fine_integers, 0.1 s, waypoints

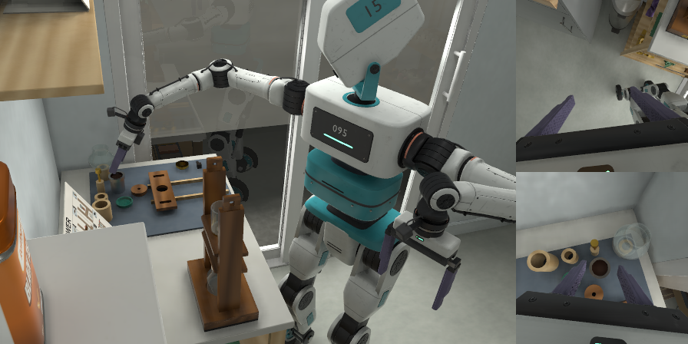R 462 -697 124, 28 -32 -91, -75 -66 1, 72. L 329 369 267, 0 0 -100, 0 -100 0, 128. Base. Camera 1129 647 1042, -60 -58 -54, -72 69 5
46196,-69725,12415,26443,-11855,5857,7200,32911,36927,26697,31415,-3,-2,12800,0,0,0

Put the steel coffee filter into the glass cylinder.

46851,-69971,9271,26483,-11839,5866,7200,32916,36927,26694,31415,-3,-4,12800,0,-1,6
